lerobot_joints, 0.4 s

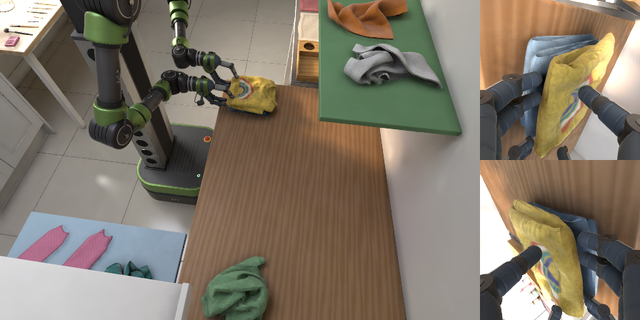R joints -74 -36 117 -95 -73 -71, 337 -66 871, 78 12 -61, -62 10 -78, 37, tips 0 -28 146, 12 27 147, -12 27 147. L joints -76 -34 116 -94 -74 -72, 338 49 871, 78 -13 -61, 62 10 78, 37, tips 0 28 146, 12 -27 146, -12 -26 147. Torso joints 626. Base. Camera 504 -888 1766, -7 51 -86, 99 14 0
{"right_j1.pos": -74.4, "right_j2.pos": -36.3, "right_j3.pos": 117.4, "right_j4.pos": -94.5, "right_j5.pos": -73.4, "right_j6.pos": -71.4, "right_grip.pos": 29, "right_thumb_x.pos": 0.0, "right_thumb_y.pos": -27.6, "right_thumb_z.pos": 145.6, "right_index_x.pos": 11.5, "right_index_y.pos": 26.6, "right_index_z.pos": 146.7, "right_middle_x.pos": -11.5, "right_middle_y.pos": 26.6, "right_middle_z.pos": 146.8, "left_j1.pos": -75.5, "left_j2.pos": -33.9, "left_j3.pos": 116.1, "left_j4.pos": -94.2, "left_j5.pos": -74.2, "left_j6.pos": -72.1, "left_grip.pos": 30, "left_thumb_x.pos": 0.0, "left_thumb_y.pos": 27.8, "left_thumb_z.pos": 145.7, "left_index_x.pos": 11.5, "left_index_y.pos": -26.7, "left_index_z.pos": 146.5, "left_middle_x.pos": -11.5, "left_middle_y.pos": -26.3, "left_middle_z.pos": 146.8, "t1.pos": 626.1, "forward.pos": 0.0, "left.pos": 0.0, "turn_left.pos": 0.0}

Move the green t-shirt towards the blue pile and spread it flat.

{"right_j1.pos": -81.2, "right_j2.pos": -36.8, "right_j3.pos": 117.5, "right_j4.pos": -93.4, "right_j5.pos": -80.1, "right_j6.pos": -71.5, "right_grip.pos": 31, "right_thumb_x.pos": 0.0, "right_thumb_y.pos": -28.6, "right_thumb_z.pos": 145.6, "right_index_x.pos": 11.5, "right_index_y.pos": 27.4, "right_index_z.pos": 146.7, "right_middle_x.pos": -11.5, "right_middle_y.pos": 27.4, "right_middle_z.pos": 146.8, "left_j1.pos": -81.7, "left_j2.pos": -34.5, "left_j3.pos": 116.4, "left_j4.pos": -93.3, "left_j5.pos": -80.3, "left_j6.pos": -72.3, "left_grip.pos": 31, "left_thumb_x.pos": 0.0, "left_thumb_y.pos": 28.0, "left_thumb_z.pos": 145.7, "left_index_x.pos": 11.5, "left_index_y.pos": -27.3, "left_index_z.pos": 146.4, "left_middle_x.pos": -11.5, "left_middle_y.pos": -26.6, "left_middle_z.pos": 146.8, "t1.pos": 626.1, "forward.pos": 0.0, "left.pos": -0.1, "turn_left.pos": 0.0}
